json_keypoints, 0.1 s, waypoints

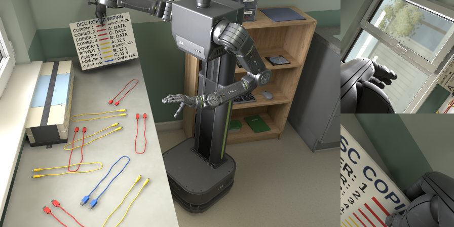R 237 -650 1079, 7 37 -93, -19 -91 -38, 0, tips 13 33 104, 17 43 105, 4 41 105, -10 40 102, -22 40 91. L 338 104 935, 82 -28 -49, -37 40 -84, 81, tips 13 10 103, 18 -89 104, 3 -90 105, -11 -90 102, -24 -88 86. Base. Camera 1074 956 1783, -52 -60 -62, -76 65 1
{"right": {"points": [228.3, -694.3, 1190.6, 238.6, -640.6, 1083.3, 234.8, -658.7, 1075.7], "thumb": [13.3, 33.0, 103.7], "index": [17.3, 42.6, 105.4], "middle": [3.6, 41.1, 104.8], "ring": [-10.0, 39.8, 101.5], "little": [-22.1, 39.7, 91.2]}, "left": {"points": [238.9, 137.3, 994.8, 319.2, 124.4, 893.2, 356.3, 83.9, 977.5], "thumb": [12.7, 10.4, 103.3], "index": [17.7, -89.1, 104.2], "middle": [3.3, -89.6, 105.2], "ring": [-10.5, -90.1, 102.1], "little": [-23.6, -87.9, 85.7]}, "base": [0.0, 0.0, 0.000]}

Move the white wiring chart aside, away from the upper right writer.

{"right": {"points": [238.3, -719.8, 1184.4, 256.2, -668.3, 1077.0, 249.9, -686.3, 1069.3], "thumb": [17.6, 71.9, 76.5], "index": [15.3, 16.6, 89.6], "middle": [4.4, 30.3, 97.3], "ring": [-9.2, 36.8, 100.0], "little": [-22.0, 40.1, 91.4]}, "left": {"points": [238.6, 137.1, 994.8, 319.0, 124.2, 893.3, 356.0, 83.7, 977.6]}, "base": [0.3, -1.0, 0.001]}
